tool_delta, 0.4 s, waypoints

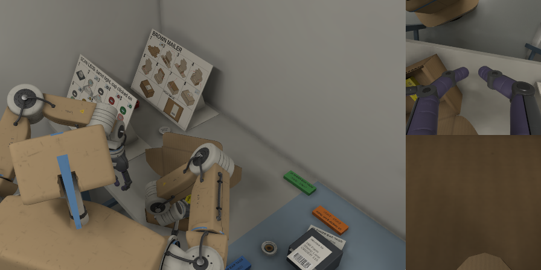R -51 1157 985, 21 70 69, -96 0 29, 126, tips 0 -82 141, 0 84 141. L -272 1052 987, 0 100 0, -79 0 61, 12, tips 0 15 146, 0 -14 147. Base. Camera 1983, 0 65 76, 100 0 0

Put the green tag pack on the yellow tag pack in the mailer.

R486500486t500499499i500500501 L500500500500500500501t500501500i500500500
